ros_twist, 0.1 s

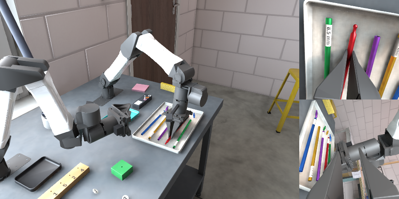R 330 69 125, 38 93 -1, 4 -1 100, 30. L 487 120 17, -3 -18 -98, -100 7 2, 7. Camera 740 -556 581, -40 78 -49, 89 45 0

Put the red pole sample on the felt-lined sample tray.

right_twist: {linear: {x: 0.000, y: 0.000, z: 0.000}, angular: {x: 0.00, y: 0.00, z: 0.00}}
right_gripper: {position: 0.029}
left_twist: {linear: {x: -0.020, y: 0.000, z: 0.002}, angular: {x: 0.01, y: 0.08, z: 0.01}}
left_gripper: {position: 0.020}
